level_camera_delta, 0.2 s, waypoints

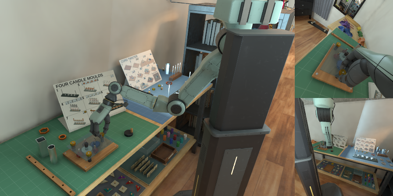R -228 746 959, 1 100 0, -70 0 -71, 17, tips 17 38 148, 30 74 149, 7 73 149, -13 50 70. Base. Camera 821, 1 47 88, 100 -3 0

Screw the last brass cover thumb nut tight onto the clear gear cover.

R500500498501536501485t506526490i498489496m500488495r500501498 B500500500
